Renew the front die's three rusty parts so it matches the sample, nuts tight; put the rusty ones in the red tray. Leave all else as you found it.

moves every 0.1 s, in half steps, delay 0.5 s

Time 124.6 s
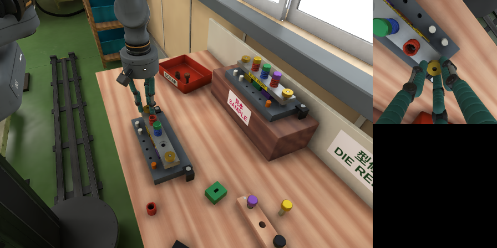C545 R469623395500600500411500455028e455492393

hold
hold
hold
R500484504500506498500
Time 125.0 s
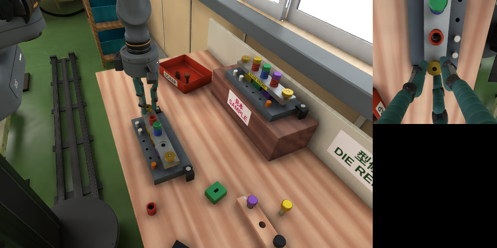C545 R469622395499600499471499404028e460490393

R500470506500516498500
R498470512500550498500
R492482514502584502500
R492492518502602502500
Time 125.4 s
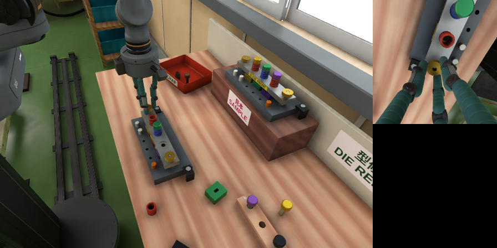C545 R469622395499600500495500400028e461490393

R492500520500606500500
R492506522500606500500
R492508522500608500500e480510522
R494508520500608500500e478514522
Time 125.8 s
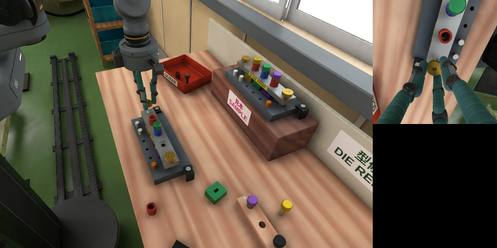C545 R470618396501600499479499402028e458486393

R494510518500606498500
R494510520500606498500
R494512520500608500500
R494512520500608500500
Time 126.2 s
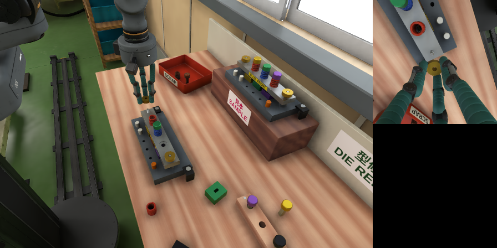C545 R468617400500600500417500445028e455486396

R492512520500606500500
R492512520502606498500
R494514520502608498500
R494514520500608500500
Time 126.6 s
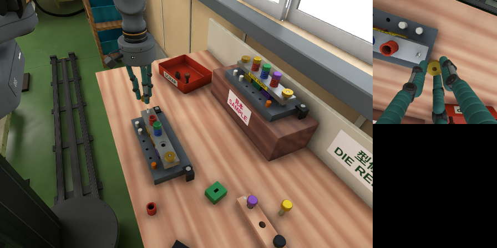C545 R466620405500600500405500531028e450490401

R494514520500606500500
R494516520500606498500
R492518520500606498500
R494520520502606498500
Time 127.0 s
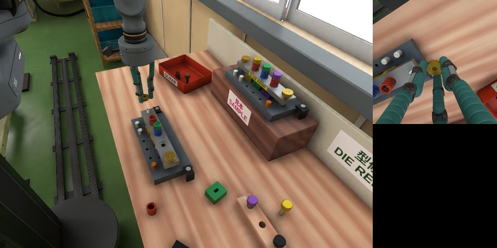C545 R465622409500600500447500585028e448492404

R494524520502608500500
R494532520500604500500e492534518
R494538518500596500500e492540516
R496540512500568498500
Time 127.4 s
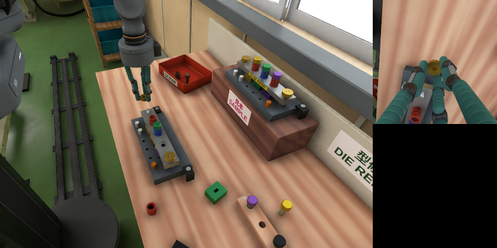C545 R463626413500600499532501595028e445497409

R498536506500538498500
R500530502500518500500
R502522500
R500510500
